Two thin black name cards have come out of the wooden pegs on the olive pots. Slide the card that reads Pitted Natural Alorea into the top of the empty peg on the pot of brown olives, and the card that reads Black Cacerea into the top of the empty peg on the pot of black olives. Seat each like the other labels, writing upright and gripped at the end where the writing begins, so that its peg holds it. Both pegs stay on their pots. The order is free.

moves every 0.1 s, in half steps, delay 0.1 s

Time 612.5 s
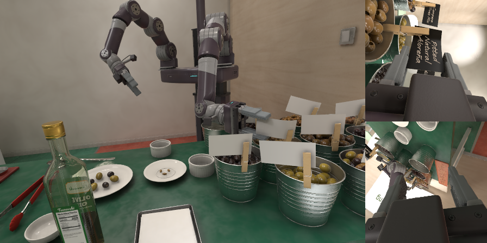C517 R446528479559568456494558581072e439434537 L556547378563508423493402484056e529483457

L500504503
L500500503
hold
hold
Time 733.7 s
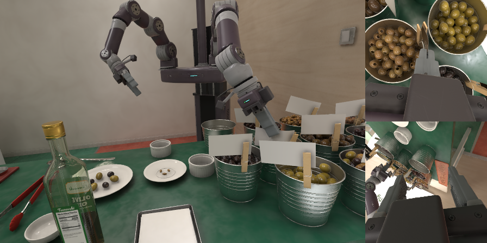C517 R446528479559568456494558581072e439434537 L560552377545585474446503416000e541463449

hold
hold
hold
hold
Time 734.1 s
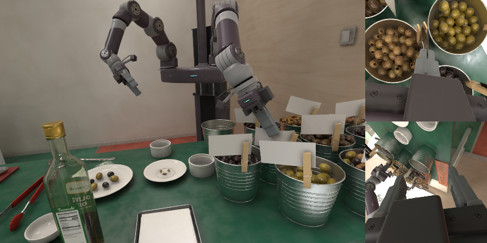C517 R446528479559568456494558581072e439434537 L560552377545585474446503416000e541463449

hold
hold
hold
hold
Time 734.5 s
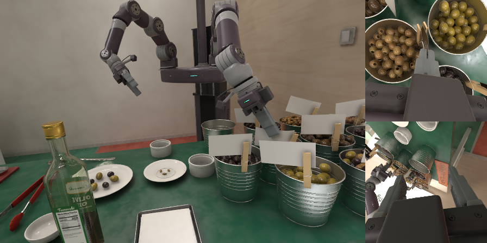C517 R446528479559568456494558581072e439434537 L560552377545585474446503416000e541463449

hold
hold
hold
hold
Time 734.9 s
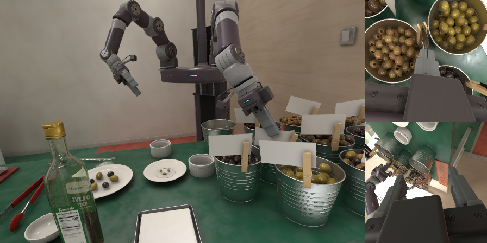C517 R446528479559568456494558581072e439434537 L560552377545585474446503416000e541463449

hold
hold
hold
hold
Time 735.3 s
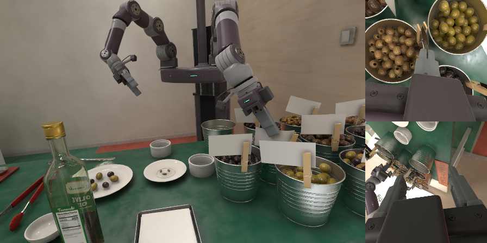C517 R446528479559568456494558581072e439434537 L560552377545585474446503416000e541463449

hold
hold
hold
hold
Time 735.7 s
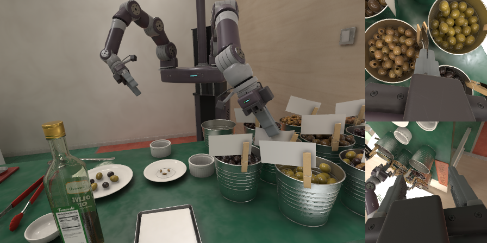C517 R446528479559568456494558581072e439434537 L560552377545585474446503416000e541463449

hold
hold
hold
hold
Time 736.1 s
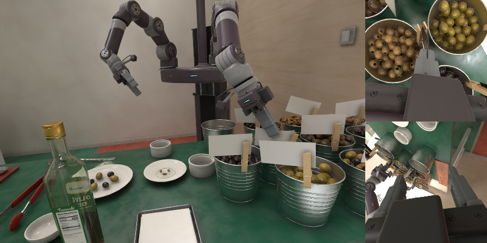C517 R446528479559568456494558581072e439434537 L560552377545585474446503416000e541463449

hold
hold
hold
hold
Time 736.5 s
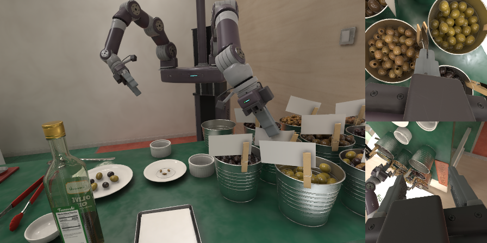C517 R446528479559568456494558581072e439434537 L560552377545585474446503416000e541463449

hold
hold
hold
hold
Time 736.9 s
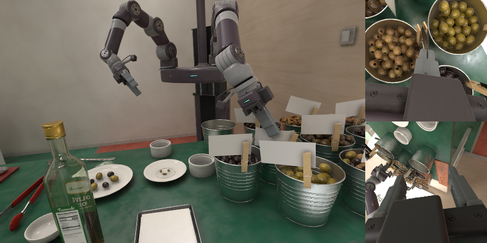C517 R446528479559568456494558581072e439434537 L560552377545585474446503416000e541463449

hold
hold
hold
hold
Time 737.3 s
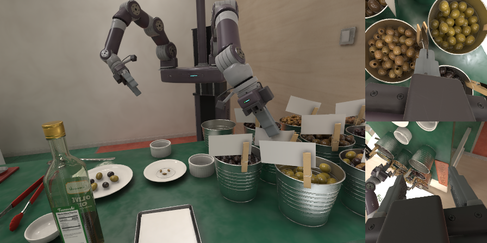C517 R446528479559568456494558581072e439434537 L560552377545585474446503416000e541463449

hold
hold
hold
hold
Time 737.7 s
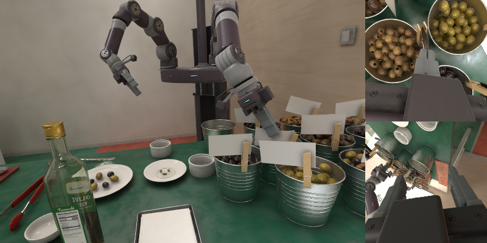C517 R446528479559568456494558581072e439434537 L560552377545585474446503416000e541463449

hold
hold
hold
hold
hold
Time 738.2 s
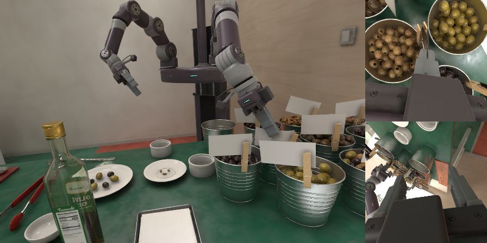C517 R446528479559568456494558581072e439434537 L560552377545585474446503416000e541463449

hold
hold
hold
hold
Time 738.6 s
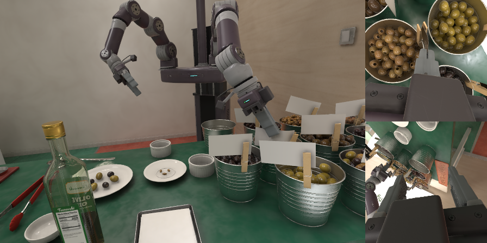C517 R446528479559568456494558581072e439434537 L560552377545585474446503416000e541463449

hold
hold
hold
hold
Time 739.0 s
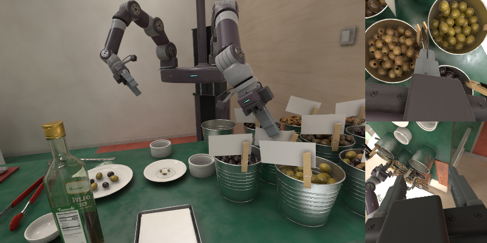C517 R446528479559568456494558581072e439434537 L560552377545585474446503416000e541463449

hold
hold
hold
hold
